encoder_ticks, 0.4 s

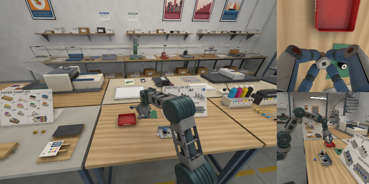R joints 52 -61 25 89 6 48 54, 659 -78 103, 30 -3 -95, 61 -77 21, 26, tips 0 -22 157, 23 0 157, 0 23 157, -22 0 157. Torso joints 564. Base. Camera 27 138 702, 84 -24 -49, -27 -96 0
2635,1356,2338,3058,2122,2600,2663,26,0,-22,157,23,0,157,0,23,157,-22,0,157,564,0,0,2048

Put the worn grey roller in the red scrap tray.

2506,1418,2463,2877,2145,2655,2663,11,0,-12,153,9,0,150,0,8,150,-8,0,150,563,0,0,2048
